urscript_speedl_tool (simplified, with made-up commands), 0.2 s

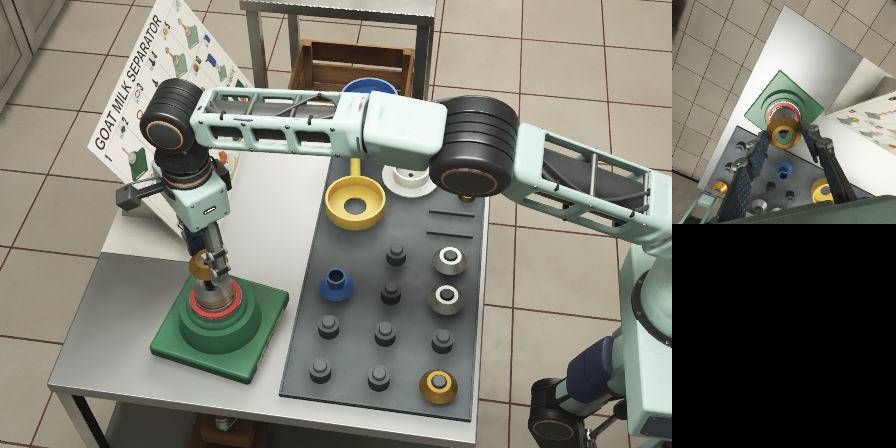R -200 979 734, 0 100 0, -59 0 81, 55. Base. Camera 2028, -1 78 63, 100 2 0

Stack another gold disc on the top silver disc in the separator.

speedl(in_tool([0.004, -0.002, 0.125, 0.00, 0.00, 0.00]), a=5)
rq_move(162)
set_base([0.000, 0.000, 0.00])
